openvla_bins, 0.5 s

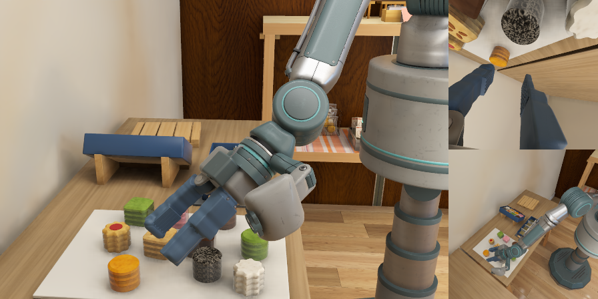R -66 130 602, -68 72 -15, 51 31 -80, 53. Base. Camera 416, 0 -94 -35

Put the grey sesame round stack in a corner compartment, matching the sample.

147 124 140 128 88 113 149 128 128 128
